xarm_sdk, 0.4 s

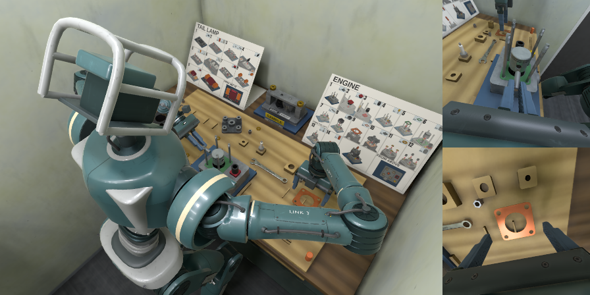R 415 -317 68, -13 0 -99, 2 -100 -1, 100. L 309 90 128, 0 -86 -50, -100 0 0, 10. Base. Camera -129 -464 947, 45 46 -77, 66 -75 -7
right.set_servo_cartesian([415.4, -317.4, 68.0, -179.7, 7.3, 1.3])
right.set_gripper_position(771)
left.set_servo_cartesian([308.8, 89.6, 128.3, 179.8, -59.8, -89.6])
left.set_gripper_position(78)
base.move(0.0, 0.0, 0.0)

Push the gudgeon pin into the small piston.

right.set_servo_cartesian([415.3, -317.4, 68.0, -179.7, 7.3, 1.3])
left.set_servo_cartesian([309.5, 85.3, 128.4, 180.0, -59.6, -89.9])
left.set_gripper_position(3)
base.move(-0.1, 0.0, 0.0)
